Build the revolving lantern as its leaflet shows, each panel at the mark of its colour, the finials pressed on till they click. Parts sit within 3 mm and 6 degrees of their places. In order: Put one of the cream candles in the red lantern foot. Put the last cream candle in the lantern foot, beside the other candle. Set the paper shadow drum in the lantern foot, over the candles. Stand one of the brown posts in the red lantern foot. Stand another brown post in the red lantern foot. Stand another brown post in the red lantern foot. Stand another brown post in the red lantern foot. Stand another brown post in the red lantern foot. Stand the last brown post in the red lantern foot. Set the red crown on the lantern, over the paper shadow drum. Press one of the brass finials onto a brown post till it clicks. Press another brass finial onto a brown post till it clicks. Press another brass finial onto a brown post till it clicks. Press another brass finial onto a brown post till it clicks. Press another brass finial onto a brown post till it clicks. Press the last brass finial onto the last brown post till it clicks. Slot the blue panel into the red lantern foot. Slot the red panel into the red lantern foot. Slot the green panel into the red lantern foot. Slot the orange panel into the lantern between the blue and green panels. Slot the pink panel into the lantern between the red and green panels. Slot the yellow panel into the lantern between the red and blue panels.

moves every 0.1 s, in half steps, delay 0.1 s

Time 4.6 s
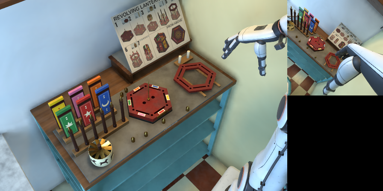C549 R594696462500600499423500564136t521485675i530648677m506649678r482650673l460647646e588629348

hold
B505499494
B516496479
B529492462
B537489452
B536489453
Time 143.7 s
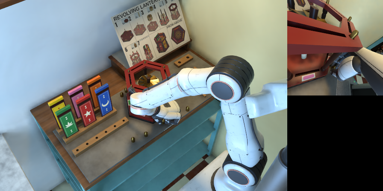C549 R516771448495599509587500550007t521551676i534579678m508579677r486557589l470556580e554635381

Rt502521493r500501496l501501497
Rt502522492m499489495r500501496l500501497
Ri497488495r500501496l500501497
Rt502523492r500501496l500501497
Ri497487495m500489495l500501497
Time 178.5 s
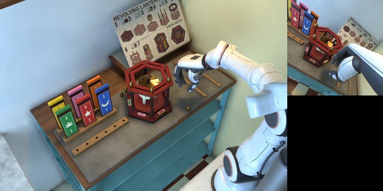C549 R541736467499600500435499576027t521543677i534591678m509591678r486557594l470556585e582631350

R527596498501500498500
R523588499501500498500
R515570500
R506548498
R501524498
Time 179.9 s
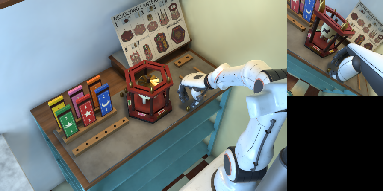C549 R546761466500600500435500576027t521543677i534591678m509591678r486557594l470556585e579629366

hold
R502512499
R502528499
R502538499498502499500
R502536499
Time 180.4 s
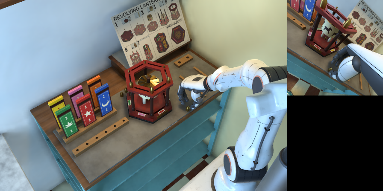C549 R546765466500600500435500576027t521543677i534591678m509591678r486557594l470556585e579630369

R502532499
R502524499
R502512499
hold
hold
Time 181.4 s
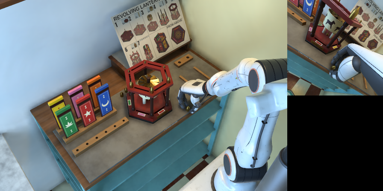C549 R547771466501600499436501577025t522544677i534589678m509590678r486557594l470556585e578630376

Rt500504500i500494500m500495500
Rt500504500i500494500m500495500
Rt500504500i500494500m500495500
Rt500504500i500494500m500495500
Rt500499500i499499499m500495500
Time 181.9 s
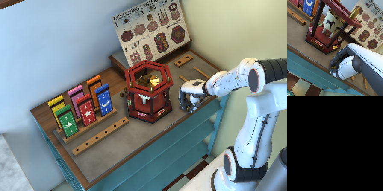C549 R547771466501600499436501577011t522550677i534581679m509582678r486557594l470556585e578630376

Rt500502500i499497499m500499500
Rt501514496i498492497m500496497r500501498l500500498
Rt502524492i498488496m500492495r500500496l501500496
Rt502524491m499491495r500500496
Ri497487496m499490496r500500496l501501496
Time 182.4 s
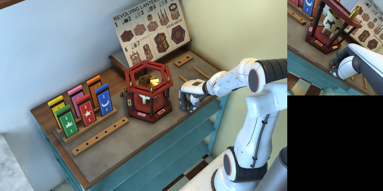C549 R547771466501600499436501577007t521552676i534579678m509580677r486557591l470556582e578630376

Rr500500496l501501496
Rt503520493r500501496
Ri497486495m500490495r500501496l500501497
Rr500501496l500501497
Rl502497500
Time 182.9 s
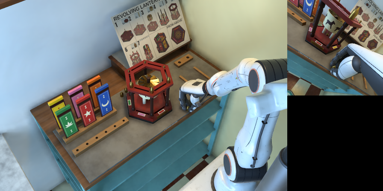C549 R547771466501600499436501577005t521553676i535579679m509580677r486558585l470558577e578630376

Ri496487495l502497500
Ri496488495l502497501
hold
hold
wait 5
R498476501
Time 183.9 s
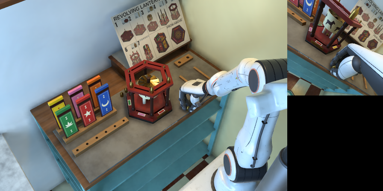C549 R547771466501600499436501577005t521553676i535579679m509580677r486558583l471554577e578630376

R498450499
R498428501502498501500
R498418501
R492404507
R485396513
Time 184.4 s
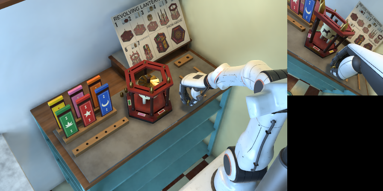C549 R546758466500600501435499576005t521553676i535579679m509580677r486558583l471554577e579629364

R479392519
R473394523
R468398526500500500500
R462404532501500502500
R446424543501500504500
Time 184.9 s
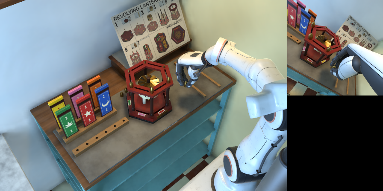C549 R540730471500600501436499576005t521553676i535579679m509580677r486558583l471554577e581630354

R435452555501500504500
R427474562503500503500
R427486562
R441494547503500503500
R459496531504500505500
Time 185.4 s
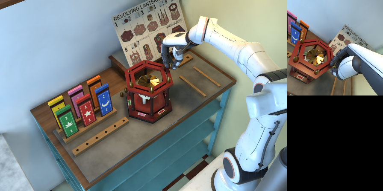C549 R523718486499600502436498577005t521553676i535579679m509580677r486558583l471554577e578629367

R481496514
R495498504
hold
hold
hold
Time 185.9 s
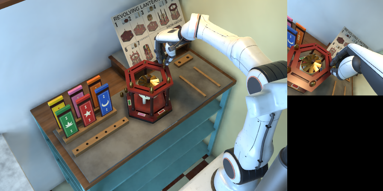C549 R517717491497600503436496577005t521553676i535579679m509580677r486558583l471554577e577630372

hold
hold
R502498499
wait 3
R502508499
R502518501
R502520501
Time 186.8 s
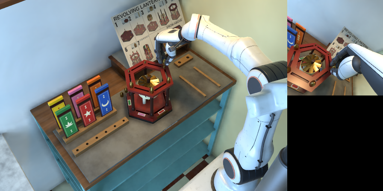C549 R517718491497600503436495577005t521553676i535579679m509580677r486558583l471554577e577630372

R502516499
hold
hold
hold
hold
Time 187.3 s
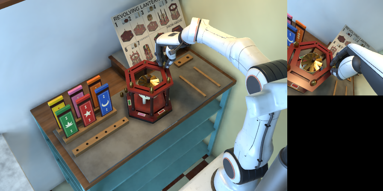C549 R518722491497600503436495577005t521553676i535579679m509580677r486558583l471554577e577630373

R502502499
R500504500
R500510500
R501512498
R501516498
R501520498
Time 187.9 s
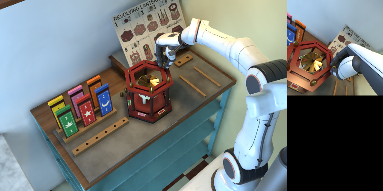C549 R517723491497600504436495577005t521553676i535579678m509579677r486558583l471554577e576630373

R501520498
hold
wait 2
R501512498
R501504498
R502498499
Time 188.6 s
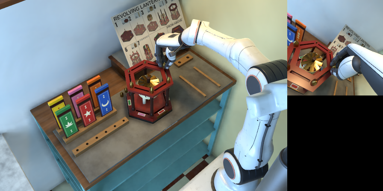C549 R517723491496600504436495577005t521553676i535579678m509579677r486558583l471554577e576630373

R502494499
R502490499
R502486499
hold
hold
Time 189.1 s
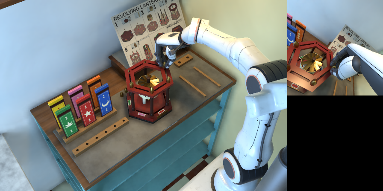C549 R518722491497600503436495577005t521553676i535579678m509580677r486558583l471554577e577630373

hold
R502502499t502517494i497490496m500492496l500500501
R502508499t501506498i499496499m500497499l500500501
Rt500499500i500501500m500501500l501500500
Rt500499500i500501500m500501500l501500500
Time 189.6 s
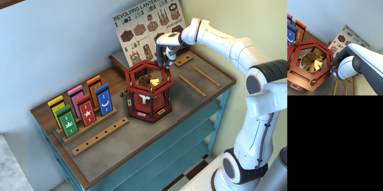C549 R518723491497600503436495577007t521552676i535579679m509580678r486558583l470554577e576630373

Rt500499500i500502500m500502500
Rt500498500i500502500m500502500
R499500498t500495500i500505500m500505500r500500501
Rt500491500i499513500m500510500r500499503l500500502
Rt501494500i499509499m500508500
Ri499504499m500504500r499501506l500501505
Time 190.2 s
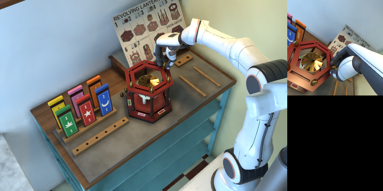C549 R518723491497600503436495577020t521545676i535587679m509587678r486557584l470554577e576630373

R501494498r499501506
R501476498r500500506l500501504
R502456499i500499500r500500503
R502444499r500500502l501501502
R498444499498498501500
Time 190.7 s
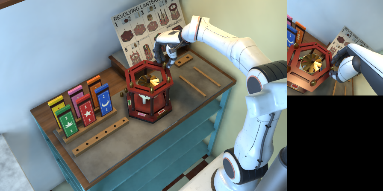C549 R518718491497600504436495577027t521542676i534591678m509591678r486557592l469555583e577630372

R484458501498490501500
R467476502496482499500
R449490503492474500500
R437496504492468500500
R430496504492466500500
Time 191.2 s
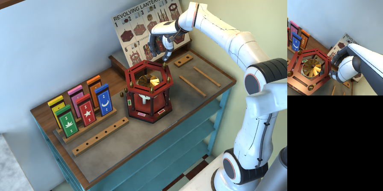C549 R511709491497600500427498568027t521542676i534591678m509591678r486558593l470556585e575630376

R430496502490466501500
R430496504490466501500
R430496504492464500500
R430496502492464500500
R430498502491466498500
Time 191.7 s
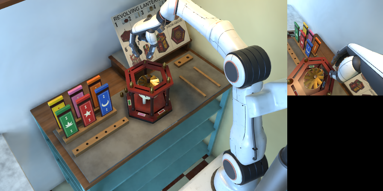C549 R492708492500600491409504541027t521542676i534591678m509591678r486558593l470556585e566636395

R430508502491466498500
R432520502491466498500
R434546503491468498500
R436568503493470498500
R442584501493472498500
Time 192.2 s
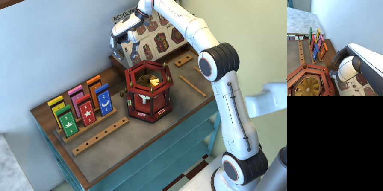C549 R473712493507598484401509509027t521542676i534591678m509591678r486558593l470556585e552651415

R446588500495472497500
R452592502495476497500
R458594500497480497500
R477598499498486499500
R491600498498492501500
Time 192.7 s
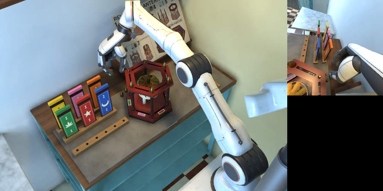C549 R459736493515597482402512484027t521542676i534591678m509591678r486558593l470556585e538674429

R504588499
R508576498
R512554498
R512538498
R508518498
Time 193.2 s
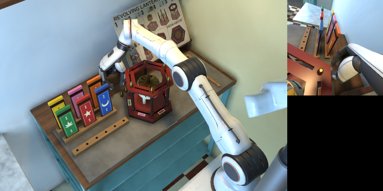C549 R459759493516597481403513480027t522542676i534591678m509591678r486558593l470556585e536679431

hold
hold
hold
hold
R507512496
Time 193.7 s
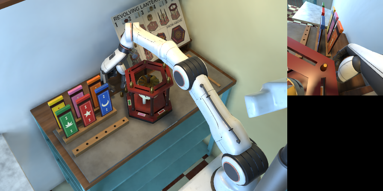C549 R460762493516597482403512480027t521542676i534591678m509591678r486558593l470556585e537678431

R515524493
R519532494
R517532495
R515528495
R513520496502500499500
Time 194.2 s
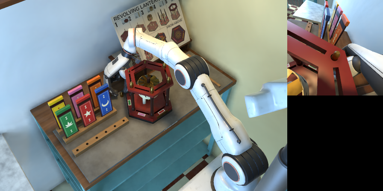C549 R463769491516597481403512480027t522542676i534591678m509591678r486558593l470556585e538677431

R510510497
hold
hold
Rt500504500i500496500m500496500
hold
Ri500496500m500496500
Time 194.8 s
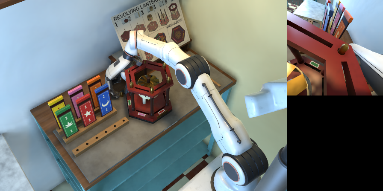C549 R464771491516597482403512480026t522543676i534590678m509591678r486558593l470556585e538676431

Rt500503500i500496500m500496500
Rt500503500i500496500m500496500
Rt500503500i500495500m500496500
Rt500503500i500495500m500496500
Rt499503500i500495500m500496500
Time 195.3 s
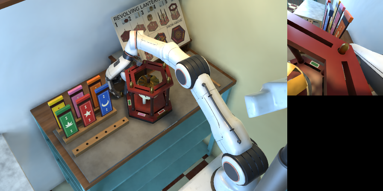C549 R464772491516597482403512480014t522549676i534583678m509584677r486558593l470556585e538676431

Rt499499500i499500500m500496500
Rt500504499i499497499m500498499
Rt502517495i498492497m500494497r500500497l500500497
Rt503528490i497486495m499489495r500500496l501500496
Rt502521493i498489496m499491496r500500496
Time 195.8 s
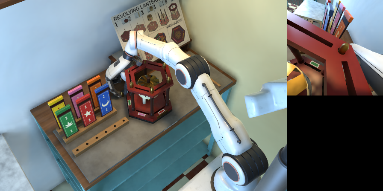C549 R464772491516597482403513480009t521550676i534580678m509581677r486558593l470556584e538676431

Rt502520493i498488496m499490495r500500496l501501496
Rr500500496
Rr500501496l501501497
Rr500501496l500501497
Rl502497500
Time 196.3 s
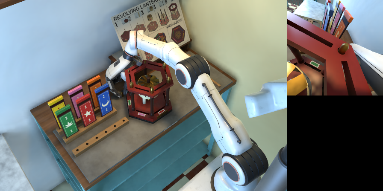C549 R464771491516597482403513480006t521553676i535579678m508581677r486558586l470557578e538676431

Rl502497501
hold
Rl502498502
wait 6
R492478502
R483458505
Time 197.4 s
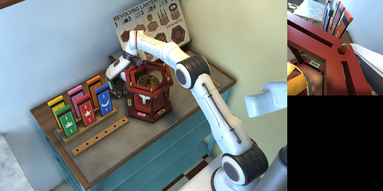C549 R464771491516597482403513480006t521553676i535579678m508581677r486558584l472553579e538676431

R476444505
R476440505
R480434504
R486428502
R496416499499506502500
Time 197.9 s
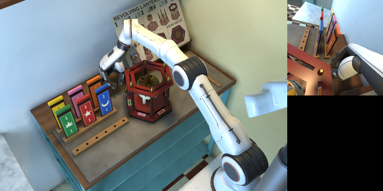C549 R458756493516597482403513480006t521553675i535579678m508581677r486558584l472553579e536678430

R505404496499512502500
R519396492501520502500
R528398488501528504500
R531394486501532504500
R534398488501532504500
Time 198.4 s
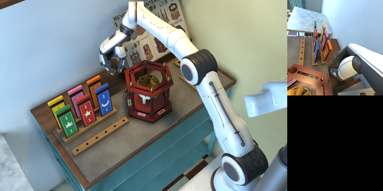C549 R461730491510598480400510498006t521553675i535579678m508581677r486558584l472553579e542664424

R534414488501532504500
R535436485501532504500
R535464485501534504500
R535488485503536503500
R537508485503536503500
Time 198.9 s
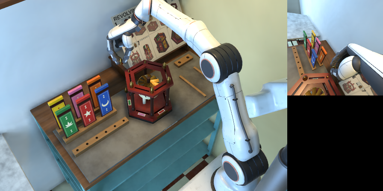C549 R470713488500598480405506530006t521553675i535579678m508581677r486558584l472553579e554645408

R537518483503534503500
R531518484503530503500
R523514487504522501500
R514508492504512499500
R505502496502504499500
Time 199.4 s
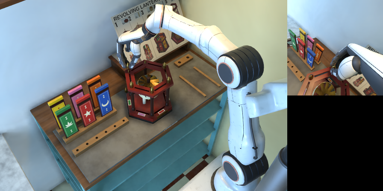C549 R477717485492598484416502555006t521553675i535579678m508581677r486558584l472553579e563636394

hold
hold
R502506499
R504514499
R504518499
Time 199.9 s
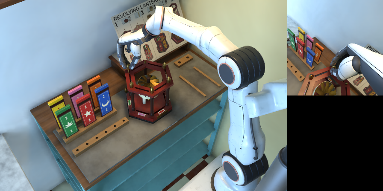C549 R477719485492598484417502555006t521553675i535579678m508581677r486558584l472553579e563636393

R504514499
hold
R501500498
hold
hold
R502500499
